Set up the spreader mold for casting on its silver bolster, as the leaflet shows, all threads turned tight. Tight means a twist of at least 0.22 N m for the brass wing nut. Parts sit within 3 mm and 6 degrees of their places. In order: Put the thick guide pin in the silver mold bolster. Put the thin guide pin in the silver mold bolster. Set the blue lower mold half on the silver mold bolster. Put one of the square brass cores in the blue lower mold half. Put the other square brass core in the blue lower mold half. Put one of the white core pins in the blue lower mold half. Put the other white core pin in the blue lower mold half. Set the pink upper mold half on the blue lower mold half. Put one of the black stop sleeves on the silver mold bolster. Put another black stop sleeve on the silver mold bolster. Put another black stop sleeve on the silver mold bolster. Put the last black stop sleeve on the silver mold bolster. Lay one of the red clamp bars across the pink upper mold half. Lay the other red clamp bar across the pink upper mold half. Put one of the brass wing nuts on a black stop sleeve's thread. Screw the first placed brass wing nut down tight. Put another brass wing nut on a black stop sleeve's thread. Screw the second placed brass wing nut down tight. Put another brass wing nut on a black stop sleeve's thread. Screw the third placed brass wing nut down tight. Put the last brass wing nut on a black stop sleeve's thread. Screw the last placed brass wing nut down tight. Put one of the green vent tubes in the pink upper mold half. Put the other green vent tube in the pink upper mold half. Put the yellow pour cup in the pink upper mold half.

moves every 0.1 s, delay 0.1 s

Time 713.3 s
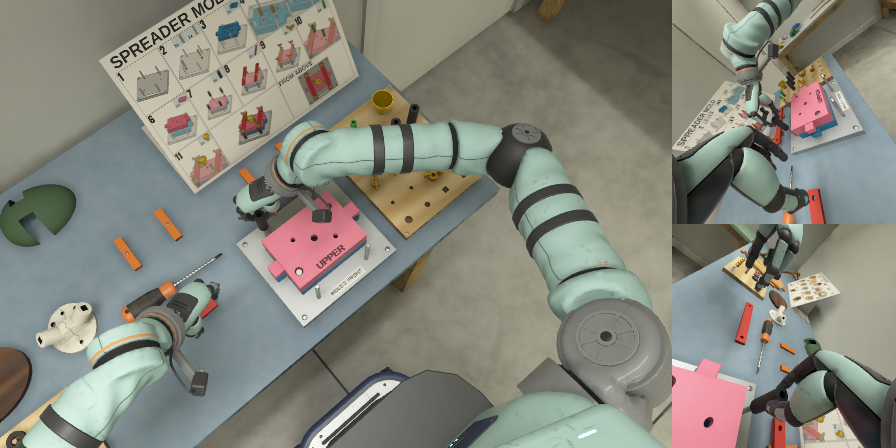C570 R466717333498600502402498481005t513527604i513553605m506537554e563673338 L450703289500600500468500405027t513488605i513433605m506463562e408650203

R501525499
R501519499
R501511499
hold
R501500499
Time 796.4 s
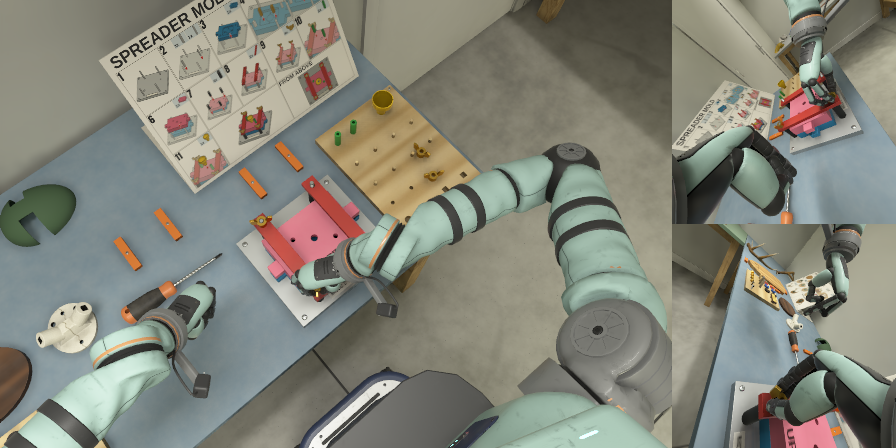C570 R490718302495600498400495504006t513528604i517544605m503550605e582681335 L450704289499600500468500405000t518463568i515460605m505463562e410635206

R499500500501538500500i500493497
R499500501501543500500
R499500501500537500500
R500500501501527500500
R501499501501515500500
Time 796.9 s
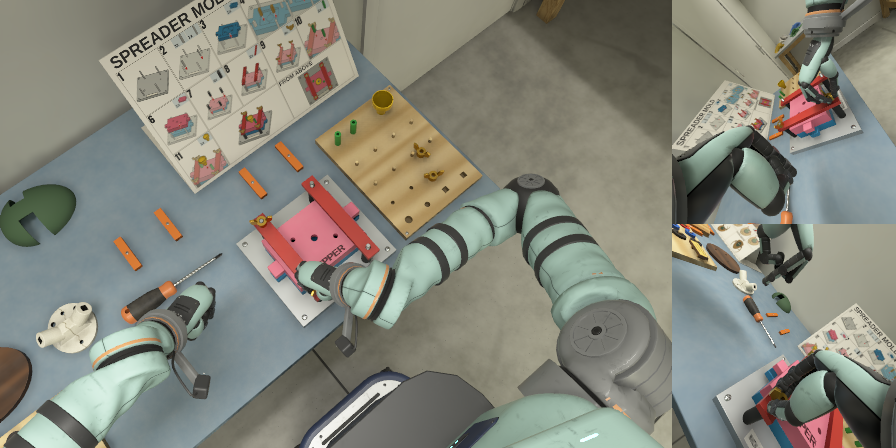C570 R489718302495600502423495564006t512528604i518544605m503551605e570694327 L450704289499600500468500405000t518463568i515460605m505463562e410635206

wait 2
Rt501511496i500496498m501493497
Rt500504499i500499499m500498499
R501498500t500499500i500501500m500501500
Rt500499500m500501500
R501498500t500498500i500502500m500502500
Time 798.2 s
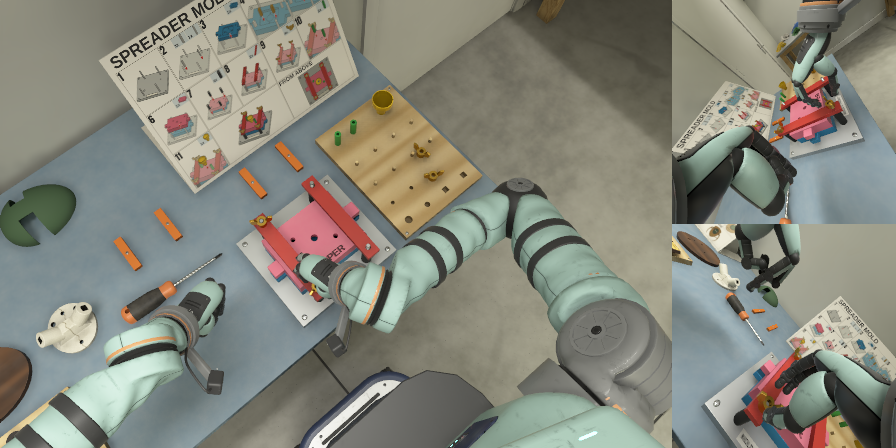C570 R492711305495600502426495567032t512517605i518561605m503562605e572691330 L458703291500600500472500404000t518463568i515460605m505463562e411636214

R533503534 L547506512500492500500
R536508537500501499500 L548506511500492500500
R536509537 L547505510500493500500
R535509537 L544506509501493499500
R535508536500501500500 L539507508501494499500
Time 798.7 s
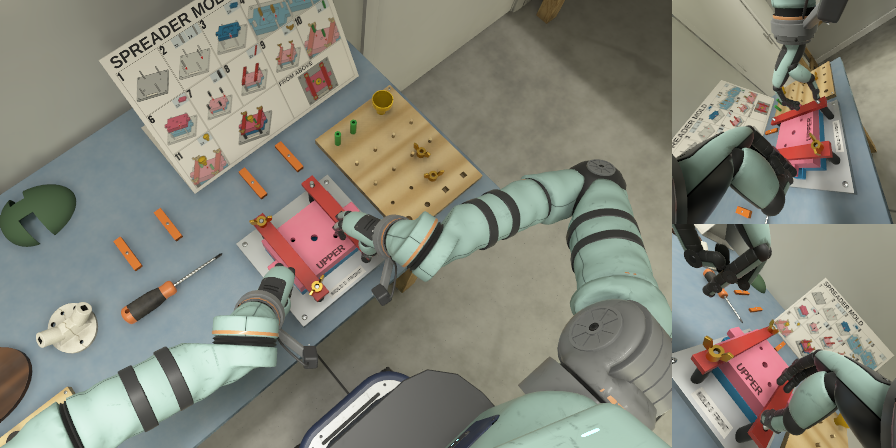C570 R510714325496600502427496568034t513516605i518562605m503562605e602680330 L484706297500600499486499401000t518463568i515460605m505463562e422643236

R535508536 L525509505500496500500
R535509536500501499500 L512509502500498500500
R534508536500501499500 L504505499e503503504
R534508536 L500501498
R534509536500501500500
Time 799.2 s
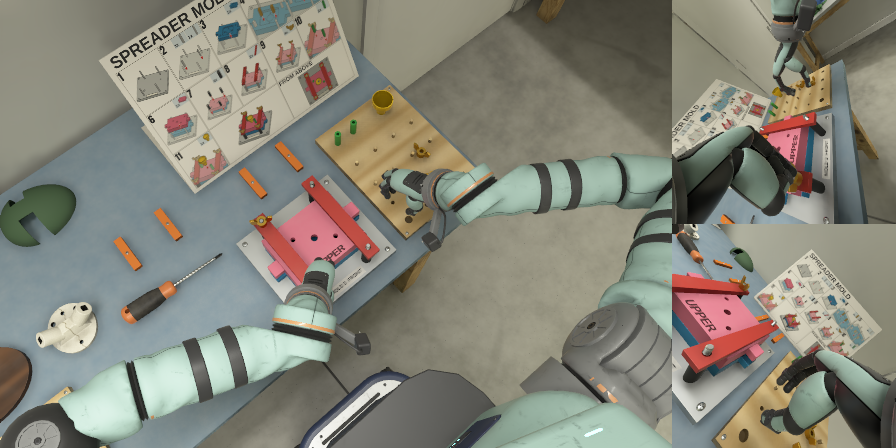C570 R529719346497600501428497569034t513516605i518562605m503562605e623664324 L494711300500600499492499400000t518463568i515460605m505463562e427646243

R533509534500502500500
R528512529
R522516522 L500499499
R513517513501501499500
R505515505
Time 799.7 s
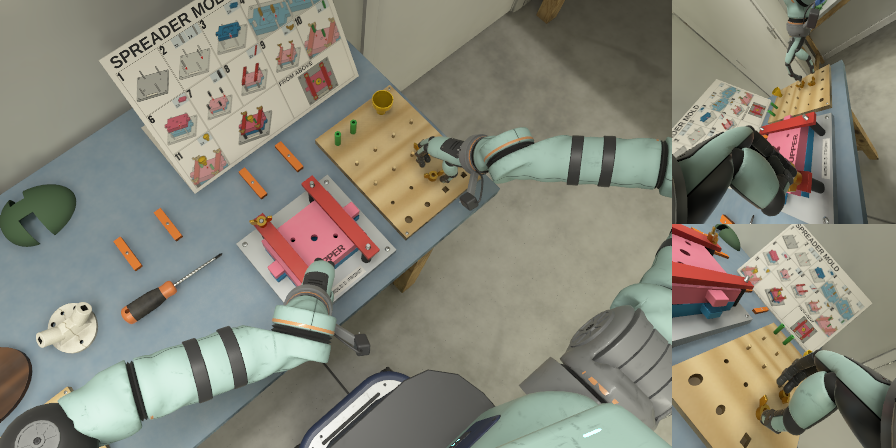C570 R544727362497600501429497570034t513516605i518562605m503562605e627658321 L494711300500600499491499400000t518463568i515460605m505463562e427646243

R502508500
hold
R500498498500500500500
hold
hold
hold
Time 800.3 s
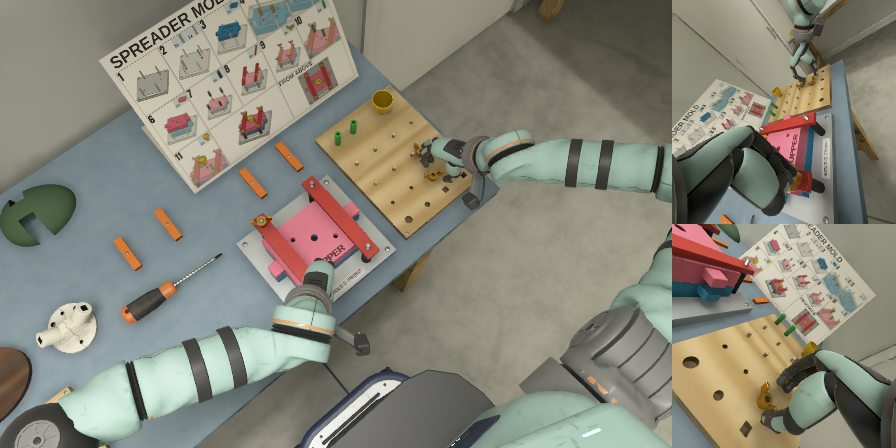C570 R545731363498600501429497571034t513516605i518562605m503562605e627660321 L493711300500600499491499400000t518463568i515460605m505463562e427646243

hold
hold
R499498498
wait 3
L498505498
L497511497501499500500
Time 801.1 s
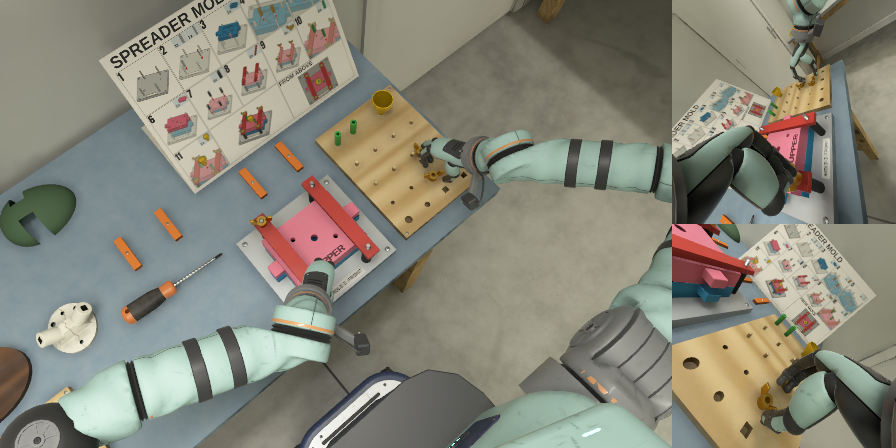C570 R545731363498600501429497571034t513516605i518562605m503562605e627660321 L493712300500600499491499400000t518463568i515460605m505463562e427647243

L498510497
L498506497
L492504495
L484501495
L482499501
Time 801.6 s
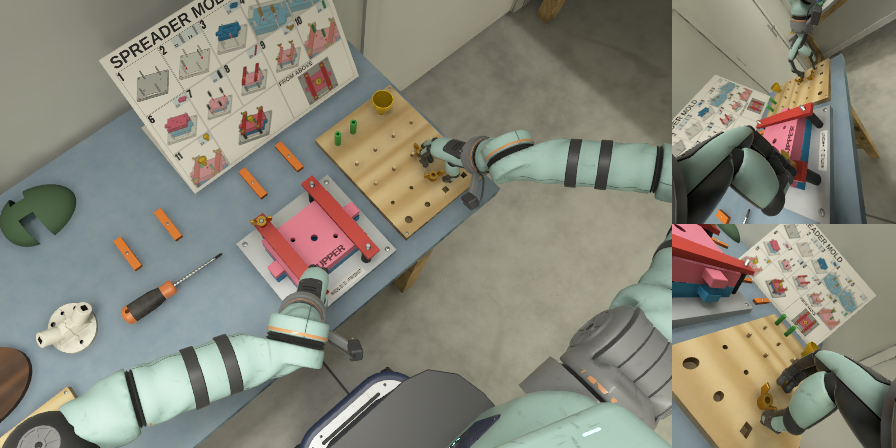C570 R545731363498600501429497571034t513516605i518562605m503562605e627660321 L489716298500600500492500400000t518463568i515460605m505463562e425650240

L485499508
L491499514
L498499517i499498501
L507499516i499497501
L513499512
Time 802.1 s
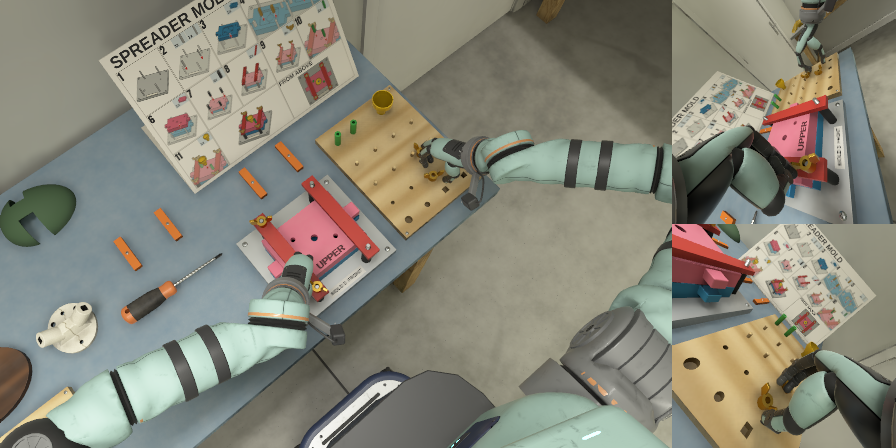C570 R545731363498600501429497571034t513516605i518562605m503562605e627660321 L486716306500600500492500400000t518463568i515462604m505463562e426650241

L517499504
L519499495i499496501
L516498487
L510498482e501498501
L502499480
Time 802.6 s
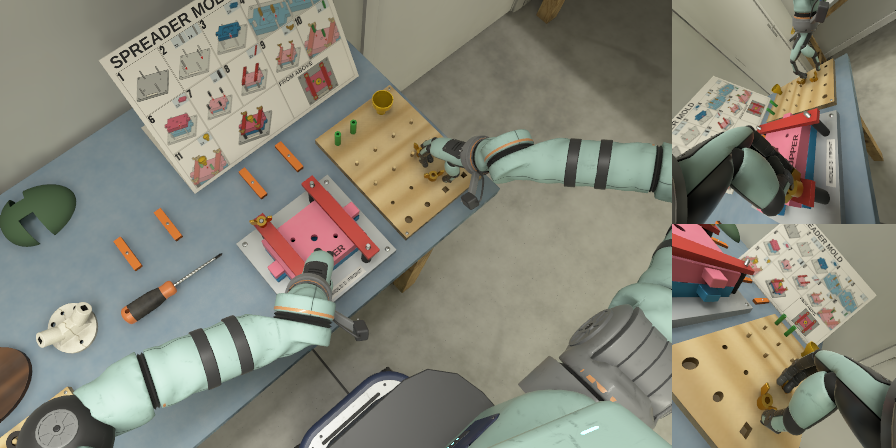C570 R545731363498600501429497571034t513516605i518562605m503562605e627660321 L494716304500600500492500400000t518463568i514457605m505463562e429650245

L494499480i500501500
L486499485
L481499492
L481499502i500501499
L484499510i500501500
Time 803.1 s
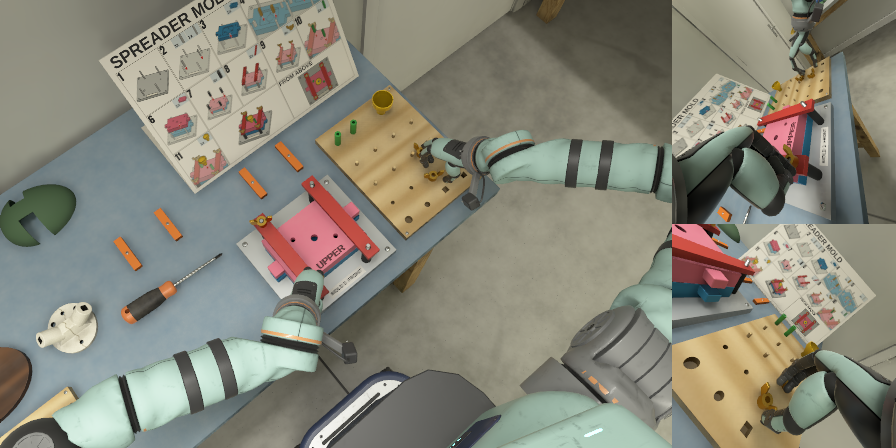C570 R545730362498600502429497571034t513516605i518562605m503562605e627660321 L487716299500600500492500400000t518463568i514460604m505463562e424650239

L491499515i500501500
L498499517i499497501
L507499516i499497501
L513499512i499498501
L518499504
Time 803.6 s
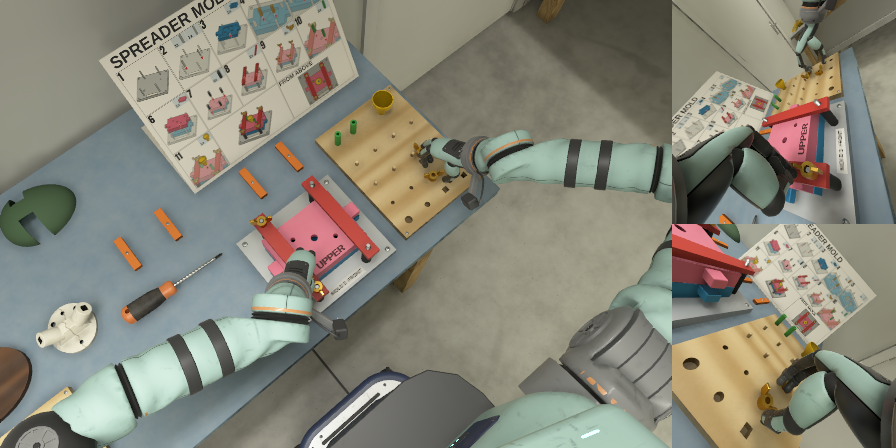C570 R545731363498600501429497571034t513516605i518562605m503562605e627660321 L488717307500600500492500400000t518463568i515462604m505463562e427650243

L519498496i499497501
L516498488i499497501
L510499482
L502499479
L494499480
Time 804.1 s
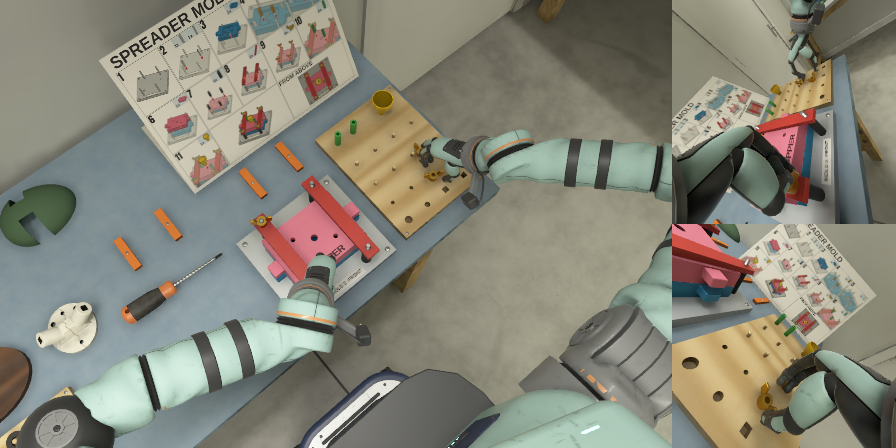C570 R545731363498600501429497571034t513516605i518562605m503562605e627660321 L494717302500600500492500400000t518463568i514455606m505463562e428651244

L487499485
L482499492e489493488
L481499501i500504499e493493492
L483499509i500504499
L490499515
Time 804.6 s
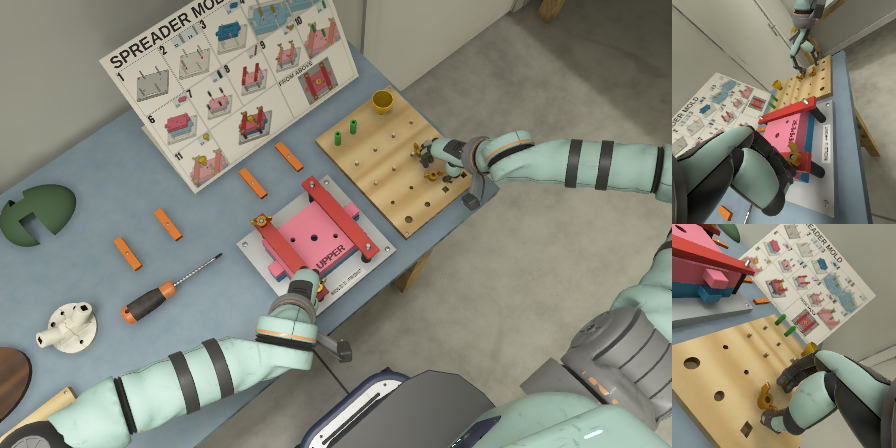C570 R545731362498600501429497571034t513516605i518562605m503562605e627661321 L486717300500600500492500400000t518463568i515461604m505463562e424649239

L498499518
L506499516
L513498512
L517498505i499496501
L519499497
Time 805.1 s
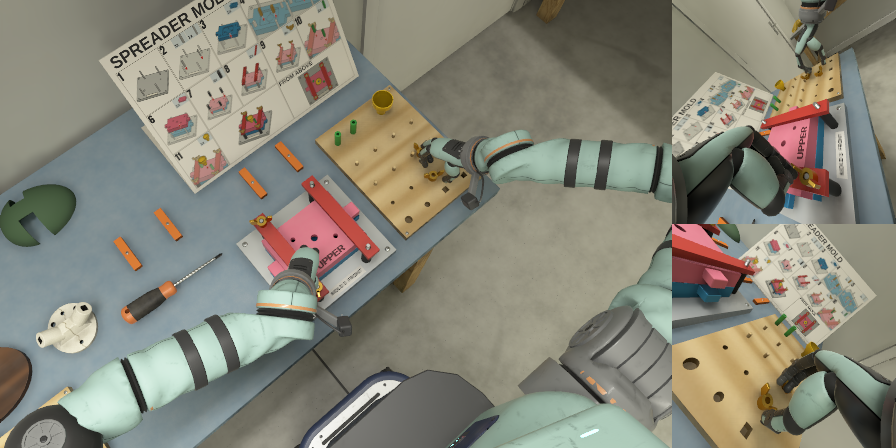C570 R545731363498600501429497571034t513516605i518562605m503562605e627660321 L489717307500600500492500400000t518463568i515463604m505463562e428649244

L516499488i499496501
L511499482i499496501
L503499479i500501500
L495499480
L487500485i501507498
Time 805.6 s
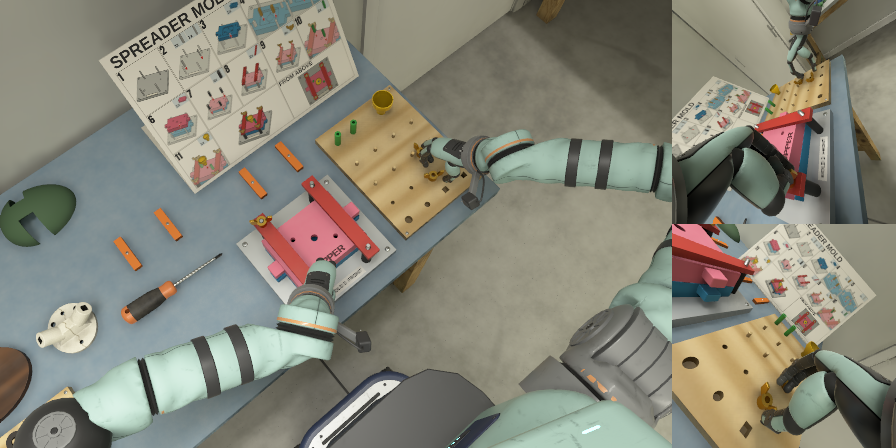C570 R545731363498600501429497571034t513516605i518562605m503562605e627660321 L493717300500600500492500400000t518463568i513453606m505463562e427651243

L482500492i501508498
L481499500i501507498
L483499508
L489499515
L497498518
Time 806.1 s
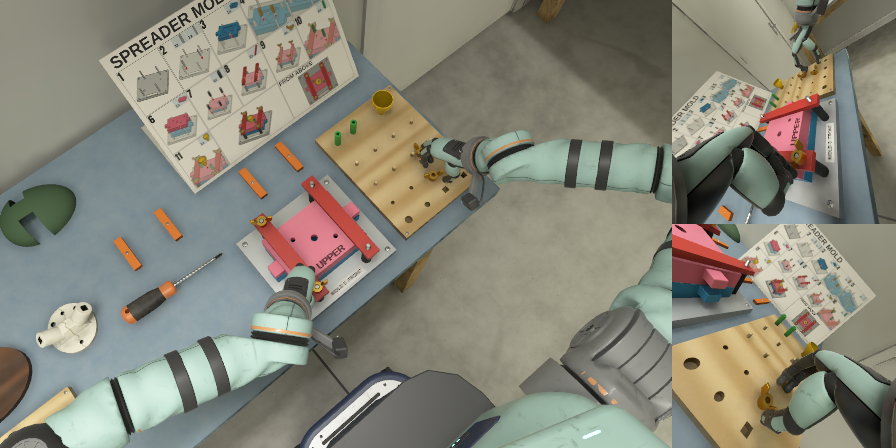C570 R545730362498600501429497571034t513516605i518562605m503562605e627660321 L485717302500600500492500400000t518463568i515463603m505463562e424650239

L506498516e511496513
L512499512
L517499505i499498501
L519498497i499497501
L516498489i499497501
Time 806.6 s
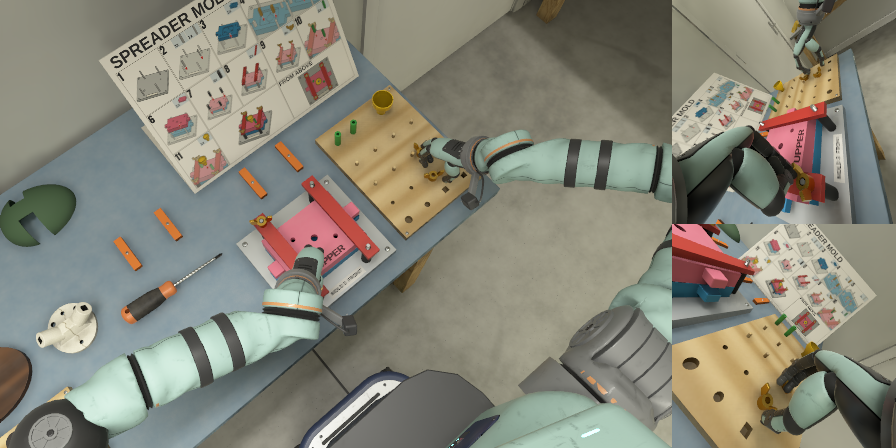C570 R545731363498600501429497571034t513516605i518562605m503562605e627660321 L491717307500600500492500400000t518463568i515461604m505463562e430649245

L512499483i499498501
L504499480
L496499480501500500500
L493500485506500500500i500502499
L493501492512500499500
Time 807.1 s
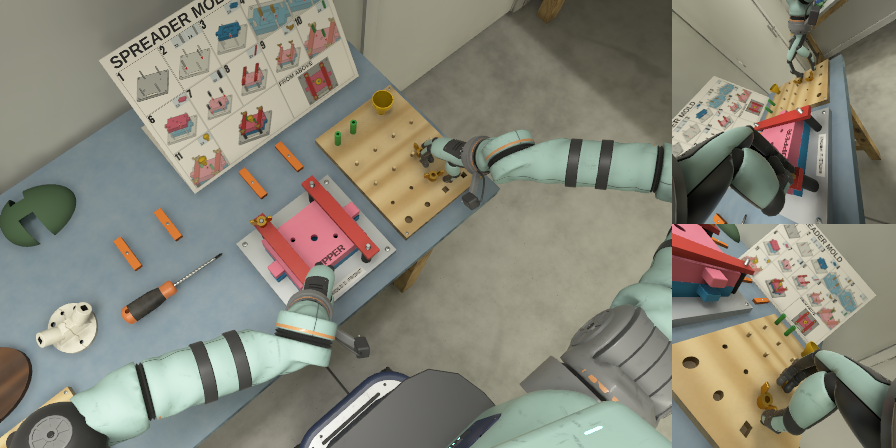C570 R545731363498600501429497571034t513516605i518562605m503562605e627660321 L493717299500600504492504400000t518463568i514455606m505463562e427652242

L490501495514500499500i500503499
L488501497514500499500i501504499
L487501501511500499500i501505499
L488501504507500499500i500504499
L491500504i500503499
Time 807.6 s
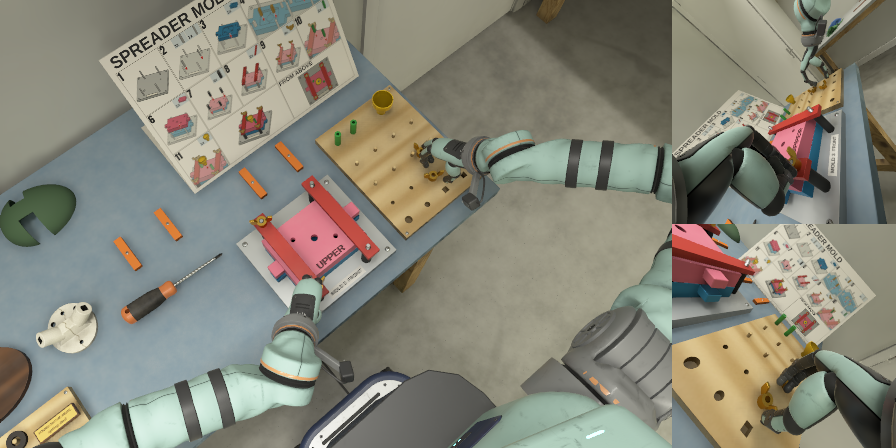C570 R545730362498600501429497571034t513516605i518562605m503562605e627661321 L488718299502597525492525403000t518463568i515464603m505463562e421661232

Li499499500
hold
Li499498501
Lt500499500i499497501
L497499501i499496501
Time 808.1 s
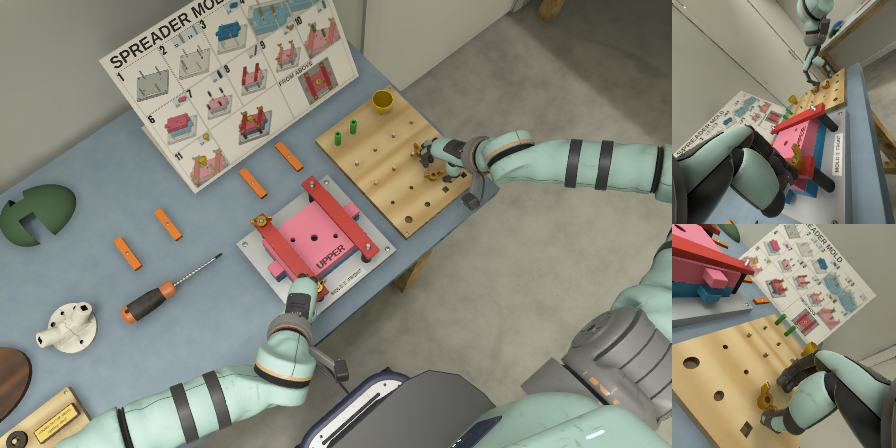C570 R545731363498600501429497571034t513516605i518562605m503562605e627661321 L488718300503597525492525404000t518464568i515465603m505463562e421661232

L496499502
L495499504i499495502
L494500508i499494502
L494501510
L495501513i498491503e504497507
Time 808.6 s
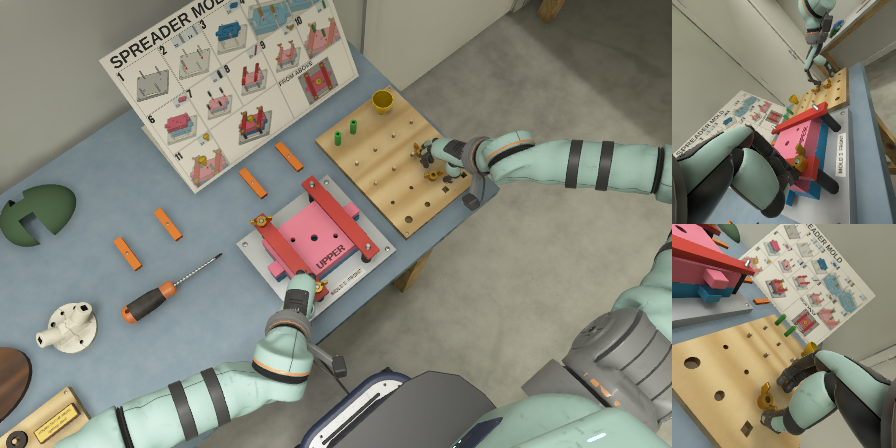C570 R545730362498600502429497571034t513516605i518562605m503562605e627661321 L487719302503597525492525404000t518465568i516468601m505463562e421661232

L496502515i498489504e504497508
Li497487505e503499505
Li497484506
L497502510
Li496480507
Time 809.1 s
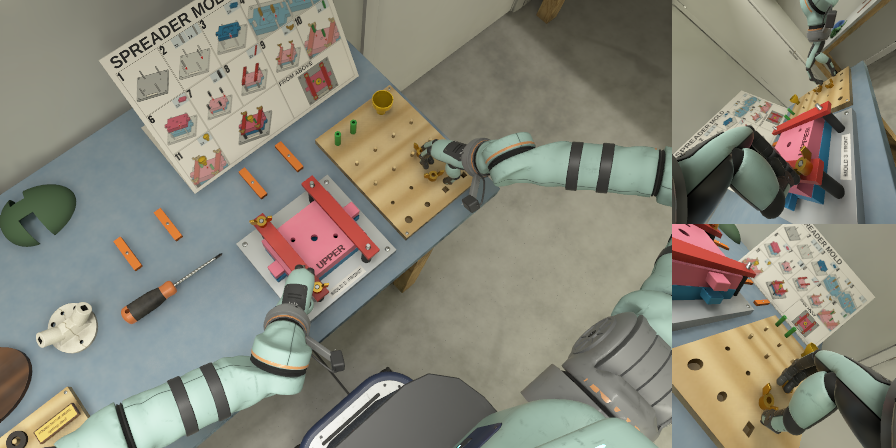C570 R545730362498600502429497571034t513516605i518562605m503562605e627661321 L486719304503597526492526404000t518465568i517473598m505463562e422660234

L497501506i496478508
L499498496498499501500i495476508
L500495489497499501500i495476507
L500494493497500501500i496480505
L500495497i496481503
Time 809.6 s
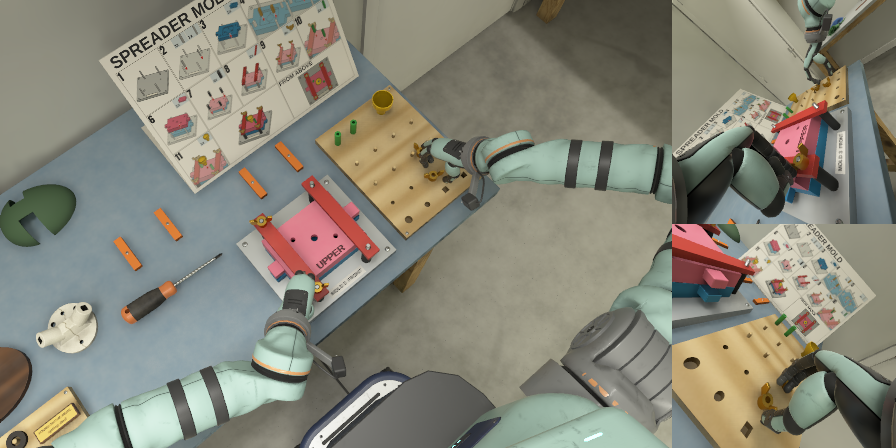C570 R545731363498600501429497571034t513516605i518562605m503562605e627661321 L486718300502597522492522403000t518463568i514459605m505463562e421659233

hold
hold
R499505499500499500500t500504500i500497500m500497500 L498488501i497486502
R499511499500498499500t500506500i500496500m500495500 L493480501500501500500
R499512499i500496500m500495500 L478479496497504500500e488467486
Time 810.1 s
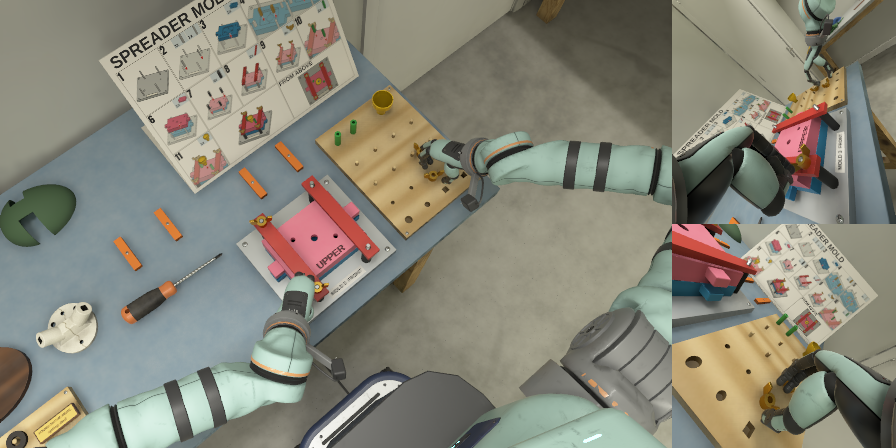C570 R545733362498600501428498570028t513519605i518560605m503560605e627663321 L485714300502598522491522403000t518463568i513451607m505463562e420655232

R499510499t500505500i500496500m500495500 L463482489493507501500i499498500
R499504498t500504500i500496500m500495500 L454483485491509501500i501510498
Rt500504500i500496500m500495500 L451483483491510501500i502511497
R500498497t500504500i500496500m500495500 L451484484491509502500i501508498
Rt500504500i500496500m500495500 L454485486492509502500e505448481
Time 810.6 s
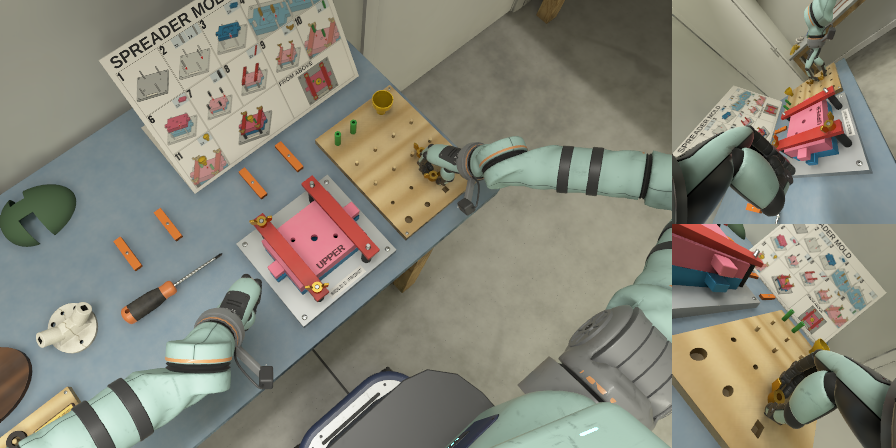C570 R544736362499600502428498569015t513525605i518554605m503552605e626665321 L462706292501600507475507403000t518463568i514458605m505463562e413631216

Rt500505500i500496500m500495500 L465489490494507501500e508459490
Rt499500500i500495500m500500499 L476494494496504501500
Rt500504499i500498499m500498499 L487498496497502501500
Rt500510496i499495498m500497498
Rt501513496i499494498m501496499
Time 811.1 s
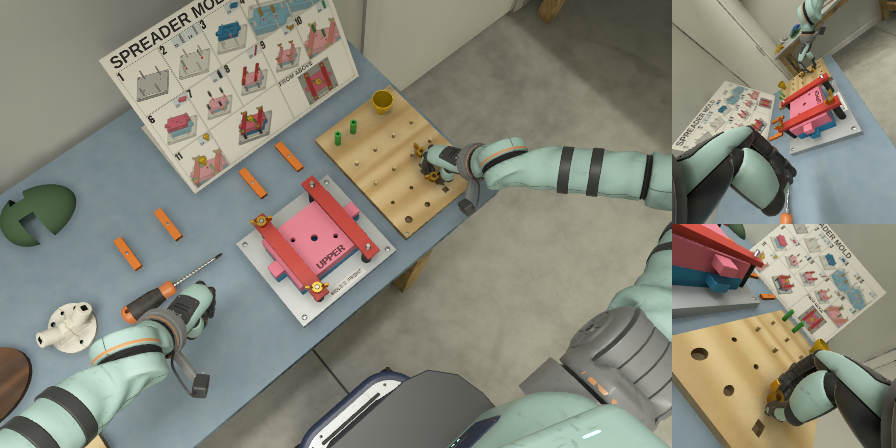C570 R544736362499600501428498569011t513527605i518551605m503550605e626665321 L450704289500600500468500405000t518463568i514460605m505463562e415618213

hold
Ri500493498m501496499
R500497499m500495498
R500492499 L500499499
R498485499500499500500
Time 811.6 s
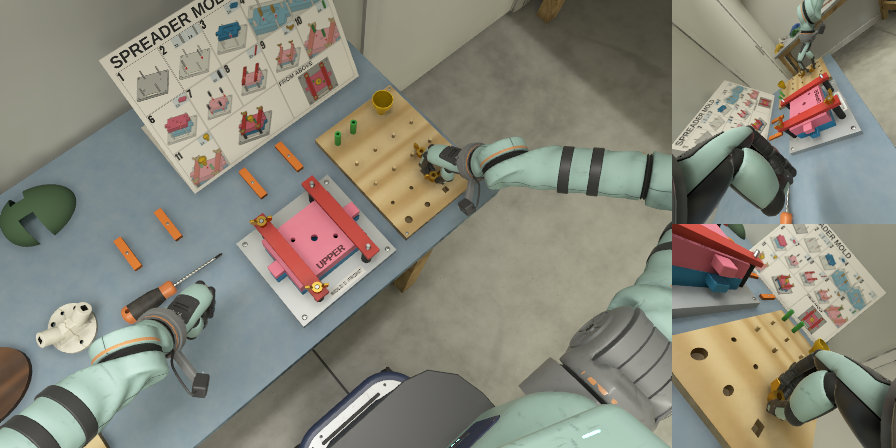C570 R544735362499600502428498569010t513528604i518551605m503550605e626664321 L450704289500600500468500405000t518463568i514460605m505463562e416618213

R487482496500495500500
R474481493500492500500
R462481491500489500500
R456482490500486500500
R454482489500485501500
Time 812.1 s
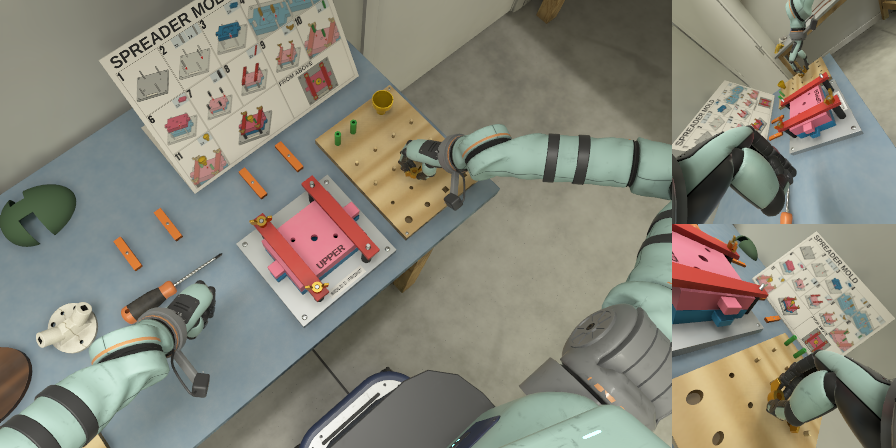C570 R529726359499600501417498556010t513528604i518551605m503550605e619665327 L450704289500600500468500405000t518463568i514460605m505463562e416618213

R455481488500485501500t501512496i499492497
R455481489500485500500t501511496i499493497
R455482489500486500500t501511497
R455482489500486501500
R455482489500485501500
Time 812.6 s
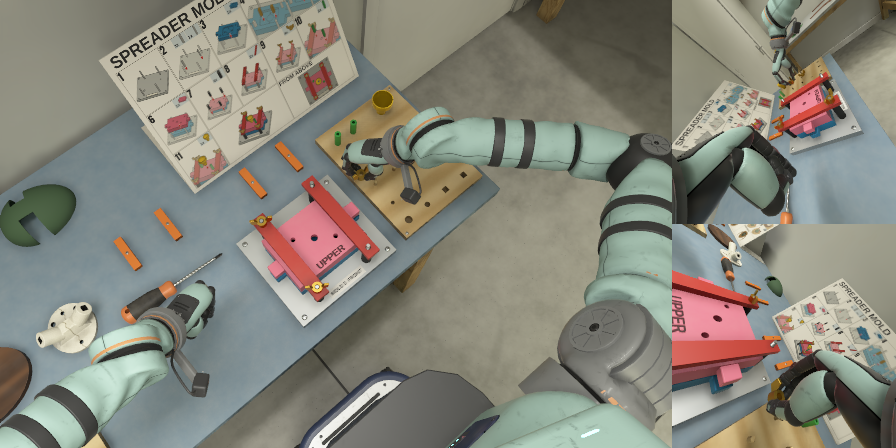C570 R504717354498600500405498531010t513528604i518551605m503549605e600670335 L450704289500600500468500405000t518463568i514460605m505463562e416618213

R457484490500486500500t502512496
R462488490500488500500t502513495i499492497
R475497493501492501500t502515495i499491497m500495498
R489506496501496501500t501513496i499491497
R497505498t501511497i500492498m501496498
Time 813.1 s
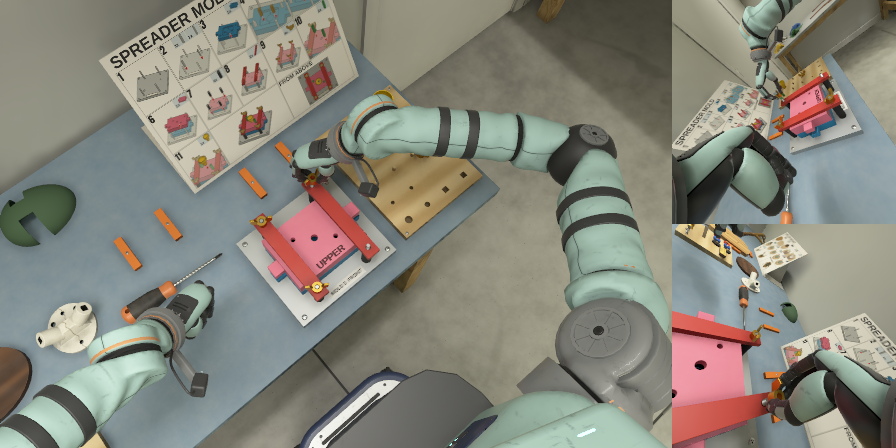C570 R487715350498600500401498513009t514529604i517552605m503549605e584672338 L450704289500600500468500405000t518463568i514460605m505463562e415618213

Rt501510497i500493498
hold
hold
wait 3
R501499500
hold
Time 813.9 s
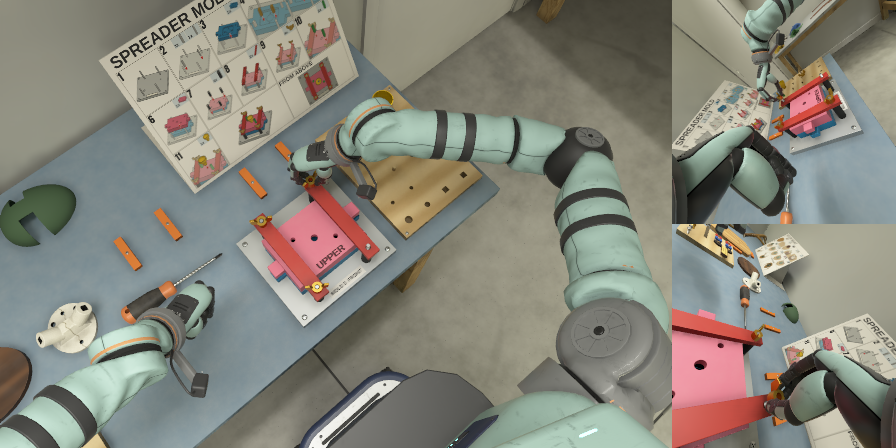C570 R487715350498600500401498513010t514528604i518551605m504549605e584673338 L450704289500600500468500405000t518463568i514460605m505463562e415618213

R501498499
hold
hold
R500499499501500498500
R501499499501500496500
R501499499501500497500
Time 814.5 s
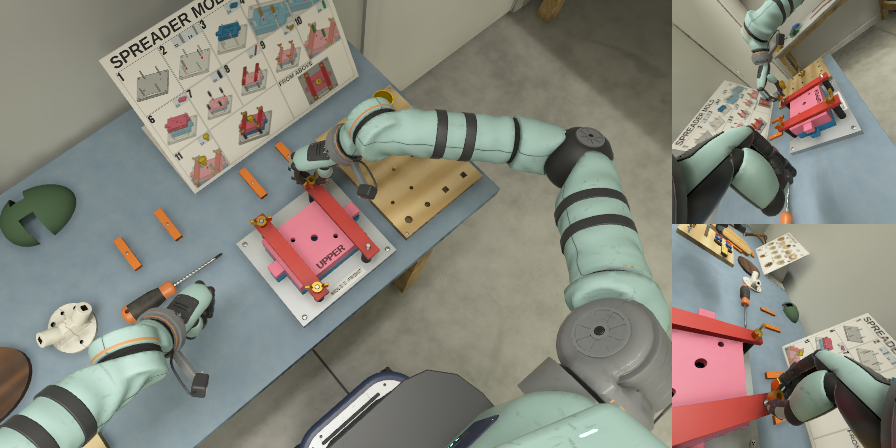C570 R487715350500600501401500513010t514528604i518551605m504549605e583672339 L450704289500600500468500405000t518463568i514460605m505463562e415618213

R500500499
R500501499
R501502499
R501504499
R501505499500502500500
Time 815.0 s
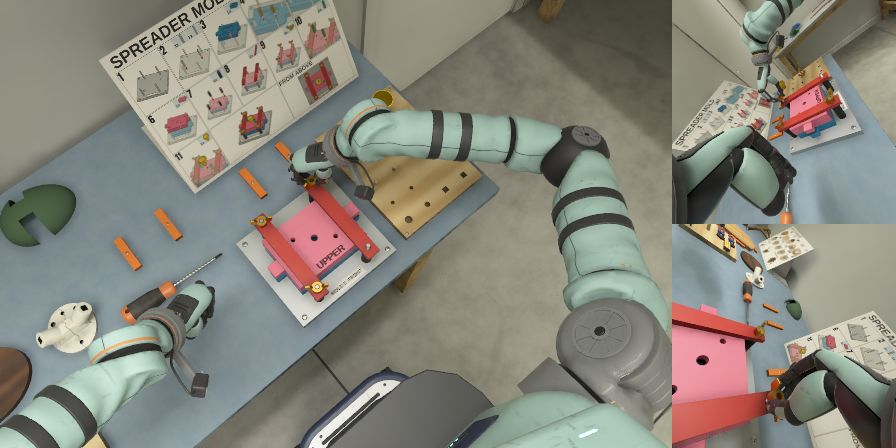C570 R487716350501600502401501513010t514528604i518551605m504550605e583673338 L450704289500600500468500405000t518463568i514460605m505463562e415618213

R500503499500515500500m500496499
R500500498500528500500t500511496i499492497
R501499498500538500500t501513495i499492497m500495498e491510497
R500499499500542500500t502514495i499491497m500494497
R500499499501537500500t503514495i499490497m500493497
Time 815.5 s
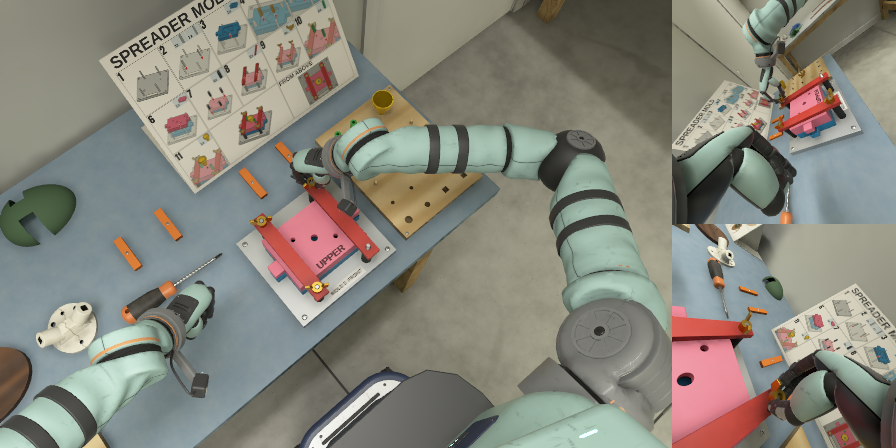C570 R487718350502600500416502555009t512529604i518551605m503551606e580676337 L450704289500600500468500405000t518463568i514460605m505463562e415618213

R501498499501527500500
R501498499501514500500
Rt502512496i499491497m501495498
R501498499500501500500t502510497i499493497
hold
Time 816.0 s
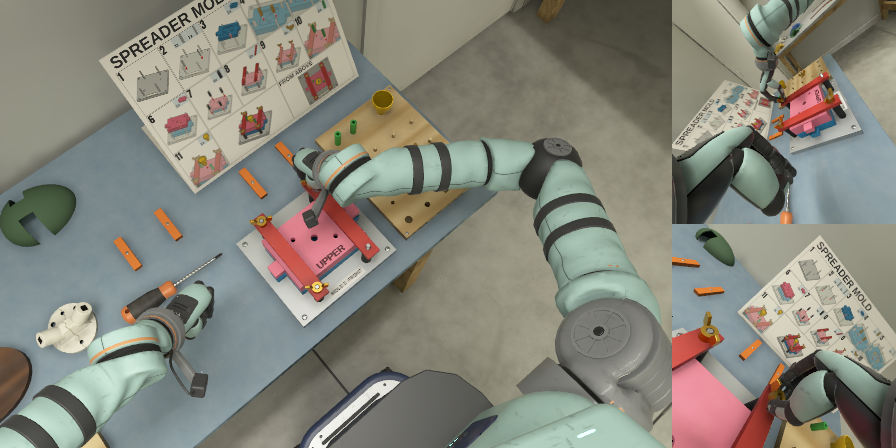C570 R487718350502600500439501579009t513529604i518551605m503550605e576678337 L450704289500600500468500405000t518463568i514460605m505463562e415618213

Rt502511496i499492497
Rt501509497i500493498m500496498
Rt500503499i500498499m500499499
Rt500499500i500501500m500501500
R501497499t500499500i500501500m500501500
Rt500498500i500502500m500502500 L502498500
R501497499t500498500i500502500m500502500 L504495504
R501496499t500494500i499506500m500507500 L508492510500499500500
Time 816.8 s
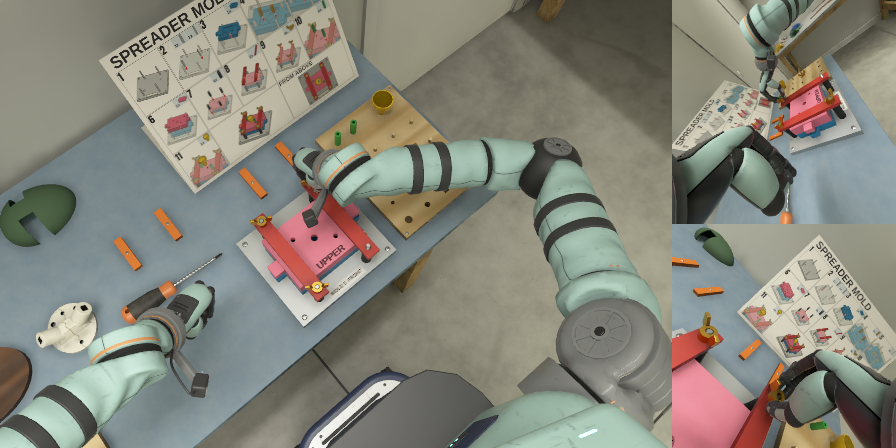C570 R487718350502600500439501579014t513526604i518554605m503552605e576678337 L450703289500600500468500405000t518463568i514460605m505463562e416618214

R501489499t500491500i499510500m500510500 L516495521500497500500
R502481500500498500500i500508500m500508500 L523500532500495501500
R509479504500489500500t500495500i500503500 L526503539500495501500
R517481507500479500500 L528504541501495500500
R523491510500472500500 L529504540501495500500
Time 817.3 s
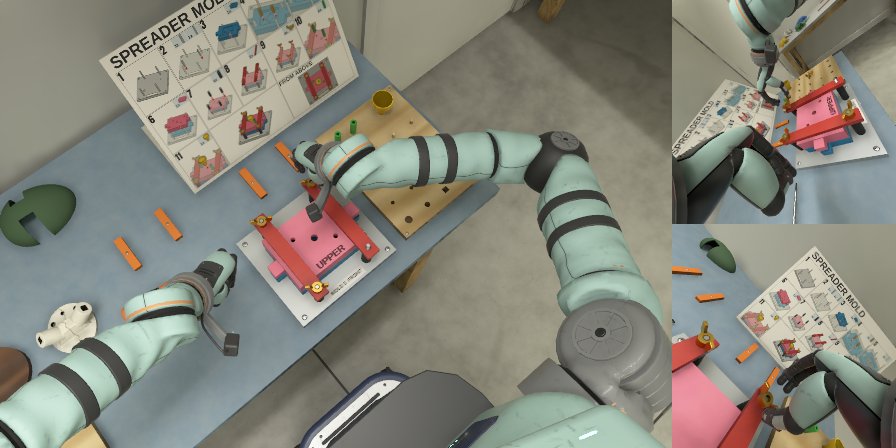C570 R490711351502600501430501572032t512518604i518563605m503562605e582673339 L460703305500600499474499403000t518463568i514460605m505463562e423621232

R526501511499467501500 L528503540501495500500e527510540
R527506511499465501500 L528503540501494500500
R527508511500466501500 L527503540501494500500
R527510512500466501500 L526504540501495500500
R526510512499466501500 L526504540502495501500
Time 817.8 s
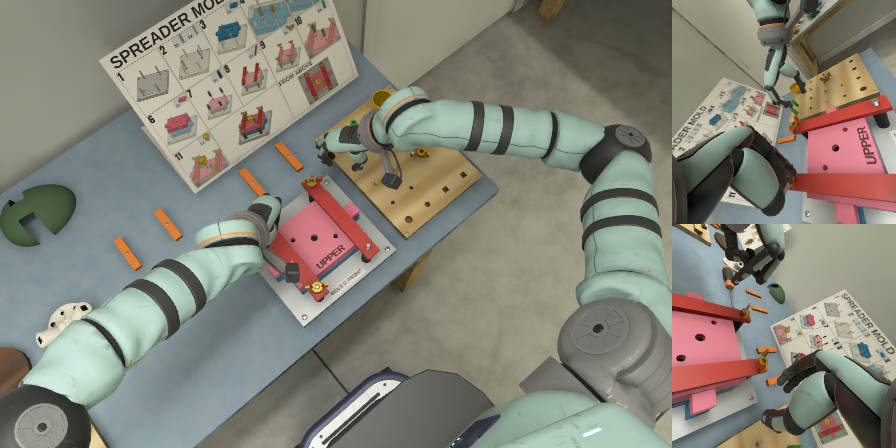C570 R504713358501600501402501518033t512517604i517562605m503562605e598669336 L476706328500600498484498401000t518463568i514460605m505463562e440627252

R525510512499466501500e502509497 L525504538502495500500
R526509511500466501500e496511498 L523505534501495500500
R526509510500466500500 L515507523
R526509511499466500500 L507508511
R525510510499465500500 L502506502502499500500
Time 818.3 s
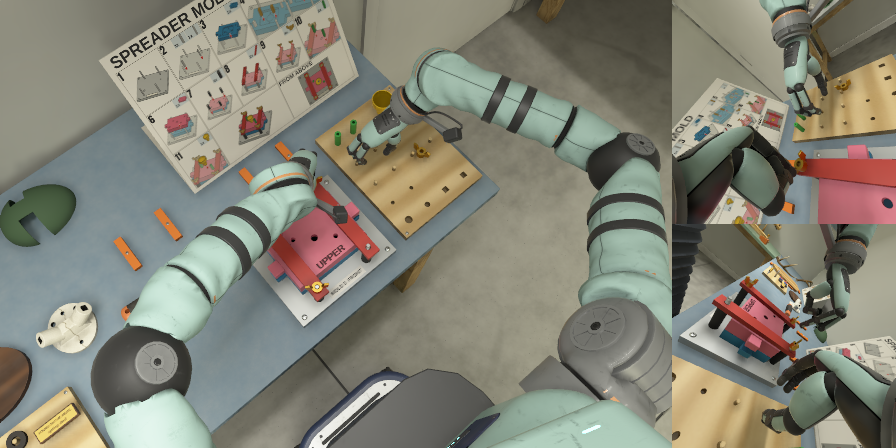C570 R518719365498600500411498455033t512517604i517562605m503562605e596672336 L487710345499600498491498400000t518463568i514460605m505463562e454637262

R525510510500465499500 L500501499
R526509511500466499500
R526509511500466499500
R526510511500465498500
R525511511500467498500
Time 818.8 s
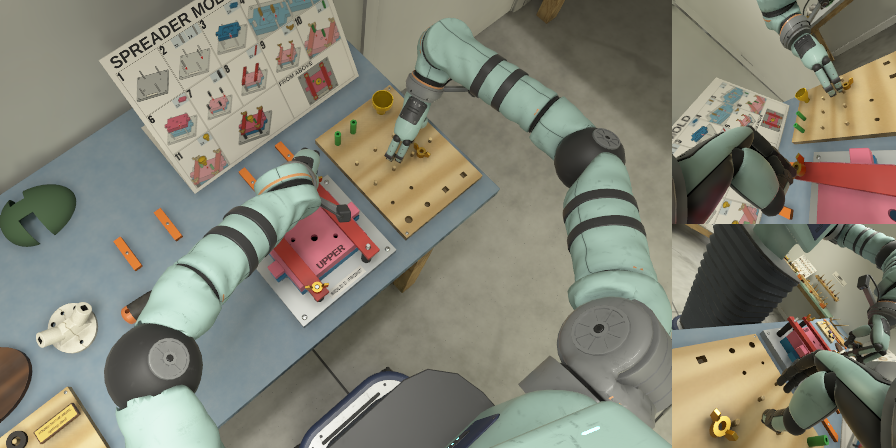C570 R532725372497600497456496410033t512517604i517562605m503562605e583672339 L487711346499600500492500400000t518463568i514460605m505463562e455637262

R519511507501475498500
R513510503501483498500
R507505501501491498500
R502500499
hold
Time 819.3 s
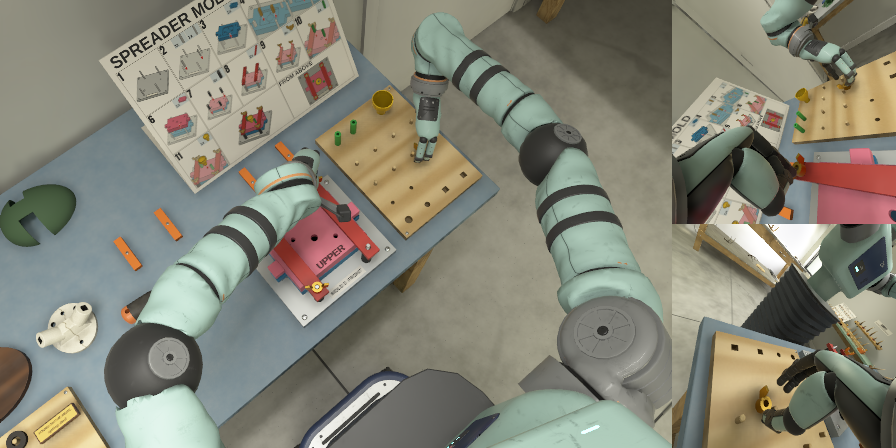C570 R539730375499600497489496401033t512517604i517562605m503562605e575672339 L487711346499600500492500400000t518463568i514460605m505463562e455637262

hold
hold
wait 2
R499498497 L500498497
hold
hold
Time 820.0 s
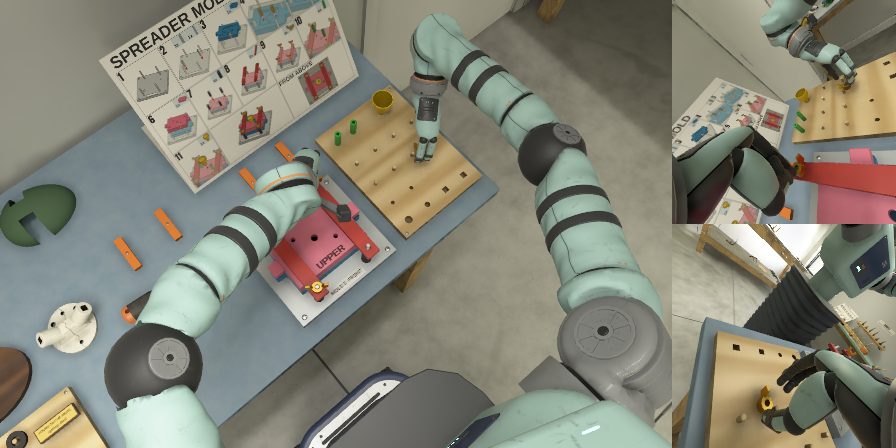C570 R539730375500600497489497401033t512517604i517562605m503562605e575672339 L487711346499600500492500400000t518463568i514460605m505463562e455637262

hold
L498505497
L497510497
L498509497499500499500
L497506498
